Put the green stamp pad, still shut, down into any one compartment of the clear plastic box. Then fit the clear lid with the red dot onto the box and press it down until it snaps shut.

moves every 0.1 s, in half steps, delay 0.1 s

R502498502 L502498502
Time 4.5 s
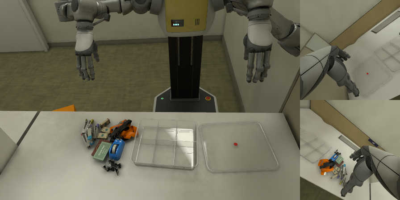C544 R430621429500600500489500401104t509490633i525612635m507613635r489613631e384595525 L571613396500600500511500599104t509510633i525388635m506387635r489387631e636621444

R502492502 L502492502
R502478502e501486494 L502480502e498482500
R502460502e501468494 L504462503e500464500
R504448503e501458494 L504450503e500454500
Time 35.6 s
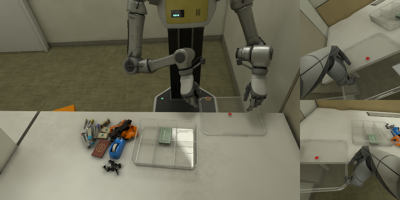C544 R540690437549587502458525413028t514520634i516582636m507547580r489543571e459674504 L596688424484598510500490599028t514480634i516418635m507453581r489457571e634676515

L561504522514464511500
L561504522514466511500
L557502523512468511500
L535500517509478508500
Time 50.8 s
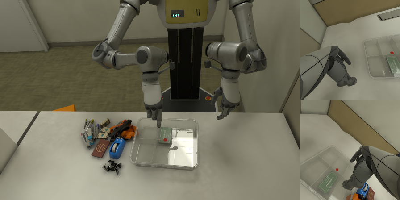C544 R492657387501600500500500400046t512508634i516594635m507547580r489543571e432635473 L549661394471594520479473594031t513482634i517417636m507453580r489456571e608656463

hold
hold
hold
hold
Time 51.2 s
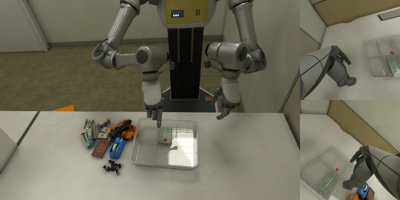C544 R492657387501600500500500400046t512508634i516594635m507547580r489543571e432635473 L549661394471594520479473594031t513482634i517417636m507453580r489456571e608656463

done
